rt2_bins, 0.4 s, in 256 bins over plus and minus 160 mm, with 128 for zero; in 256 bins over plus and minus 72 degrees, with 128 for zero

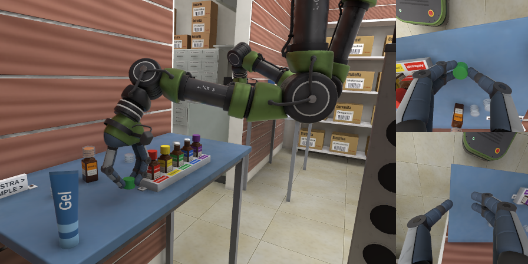R 477 -182 945, -3 6 -100, -42 90 7, 34, tips 0 -26 145, 12 25 147, -12 25 147. L 341 452 847, 1 -6 -100, 0 100 -6, 17, tips 0 17 144, 12 -17 146, -12 -17 146. Base. Camera -155 765 1091, 66 -72 -22, -73 -68 4

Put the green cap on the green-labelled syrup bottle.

0 128 128 128 128 128 128 186 128 128 128 128 128 128 128 128 128 143 86 174 128 128 129 251 128 129 128 128 128 128 128 127 129 128 128 128
